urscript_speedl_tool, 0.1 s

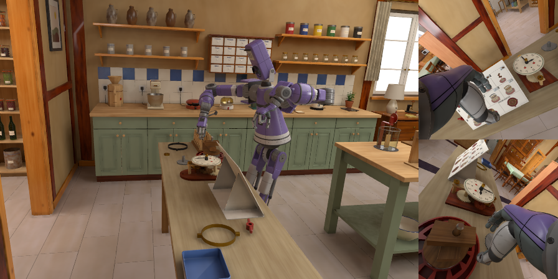R -18 606 2189, 0 100 -1, -24 -1 -97, 60, tips 15 9 125, 23 84 125, 7 84 126, -10 41 66. L 309 407 1738, 0 100 0, 96 0 26, 56, tips 15 -11 125, 24 -83 126, 6 -82 125, -10 -40 66. Base. Camera 779, 1 27 96, 100 -5 0

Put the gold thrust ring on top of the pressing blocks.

speedl(in_tool([-0.129, 0.009, 0.040, 0.03, 0.03, 0.74]), a=5) # right
rq_move(97) # right
set_thumb([0.000, 0.000, 0.000]) # right
set_index([0.000, 0.000, 0.000]) # right
set_middle([0.000, 0.000, 0.000]) # right
set_ring([0.000, 0.000, 0.000]) # right
speedl(in_tool([0.000, 0.000, 0.000, 0.00, 0.00, 0.00]), a=5) # left
rq_move(105) # left
set_thumb([0.000, 0.000, 0.000]) # left
set_index([0.000, 0.000, 0.000]) # left
set_middle([0.000, 0.000, 0.000]) # left
set_ring([0.000, 0.000, 0.000]) # left
set_base([0.000, 0.000, 0.00])
